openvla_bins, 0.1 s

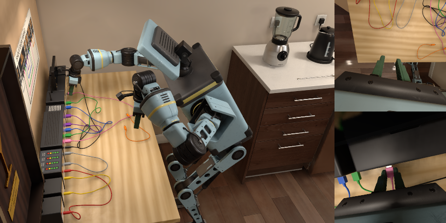R -587 -117 2022, -31 80 51, -22 -58 78, 19. L -126 46 1382, -18 79 59, 0 -60 80, 31. Base. Camera 1184, 5 -80 -59

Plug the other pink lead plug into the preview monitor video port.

126 128 128 128 128 128 23 128 128 128 128 128 128 72 128 128 128
